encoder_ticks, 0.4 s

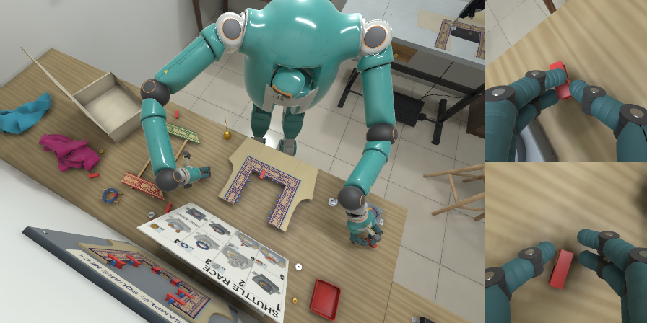R joints 64 63 -57 73 104 -102 -71, 423 -333 28, -48 22 -85, 0 97 26, 21, tips 0 -20 146, 12 19 147, -12 19 146. L joints 61 28 -33 72 6 -98 143, 646 288 48, 41 53 -74, 48 -82 -31, 5, tips 0 12 145, 12 -8 145, -12 -14 147. Torso joints 469. Base. Camera 742 -144 858, -41 -3 -91, -7 100 0
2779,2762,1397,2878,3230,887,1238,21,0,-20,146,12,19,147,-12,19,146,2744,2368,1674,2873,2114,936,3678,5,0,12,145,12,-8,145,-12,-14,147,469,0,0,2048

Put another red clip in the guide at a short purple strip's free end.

2775,2754,1395,2868,3224,893,1231,16,0,-14,146,12,15,147,-12,15,146,2745,2367,1674,2871,2113,937,3678,0,0,9,144,12,-8,146,-12,-9,145,469,0,0,2048
